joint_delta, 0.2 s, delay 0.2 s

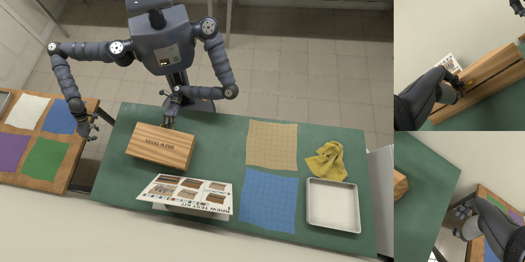R joints 77 112 -90 123 65 -59 54, 336 -525 932, -14 10 -99, 82 -55 -17, 28, tips 15 26 124, 23 68 125, 6 68 126, -10 40 66, -21 39 60. L joints 54 12 -116 117 -38 -86 98, 378 -122 867, 60 -35 -71, -62 36 -70, 0, tips 15 -41 124, 25 -54 126, 6 -52 125, -10 -43 56, -22 -42 51. Torso joints 690. Base. Camera 887 46 1960, -36 0 -93, 24 97 -10

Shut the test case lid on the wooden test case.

R500501500502499499501501t500500500i500500500m500500500r500500500l500500500 L466514517491472520479500t500490497i497509497m500503498r500501500l501500500 B500500500
